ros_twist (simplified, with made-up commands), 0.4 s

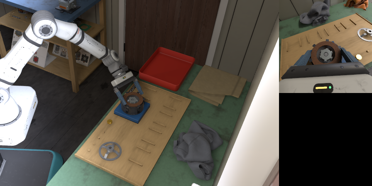R 693 73 103, 53 -55 -65, -73 -69 -1, 103. Base. Camera 683 -1056 1188, 3 73 -68, 100 1 5

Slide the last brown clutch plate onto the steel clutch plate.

twist: {linear: {x: 0.000, y: 0.000, z: -0.003}, angular: {x: 0.00, y: 0.00, z: 0.00}}
gripper: {position: 0.110}
cmd_vel: {linear: {x: 0.000, y: 0.000}, angular: {z: 0.000}}
